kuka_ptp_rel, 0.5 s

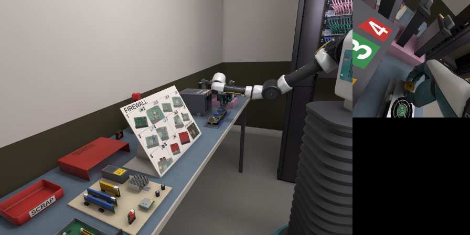R joints 45 22 51 -21 -104 98, 492 -535 52, 0 0 -100, -47 -88 0, 19, tips 16 30 123, 23 63 125, 6 64 124, -10 40 63, -21 39 57. Torso joints 395. Base. Camera 563 857 479, 18 -92 -34, -98 -16 -6

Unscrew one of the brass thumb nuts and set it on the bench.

PTP_REL {A1 -21.80, A2 12.00, A3 30.73, A4 24.61, A5 19.41, A6 -41.84}
GRIP(4.0)
SET_thumb({thumb_x -1.2, thumb_y 2.1, thumb_z -0.8})
SET_index({index_x 0.3, index_y -0.9, index_z -0.5})
SET_middle({middle_x 0.4, middle_y 0.0, middle_z 0.1})
SET_ring({ring_x 0.1, ring_y -0.1, ring_z -4.3})
SET_little({little_x -0.1, little_y 0.9, little_z -4.0})
